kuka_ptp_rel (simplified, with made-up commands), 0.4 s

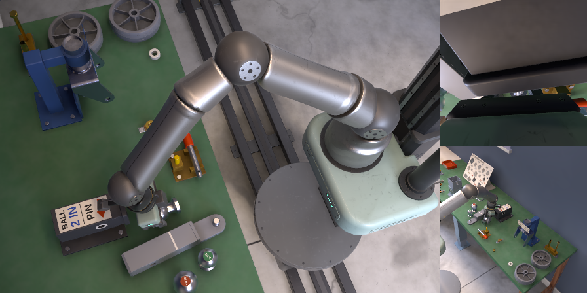R joints 21 52 32 91 -26 61 -155, 555 6 23, -26 3 -96, -10 -100 0, 49. Torso joints 502. Base. Camera 600 380 1239, -19 -37 -91, -94 32 6

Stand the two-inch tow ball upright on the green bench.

PTP_REL {A1 1.58, A2 -4.85, A3 0.17, A4 5.41, A5 -1.14, A6 -7.23, A7 2.08}
GRIP(39.2)
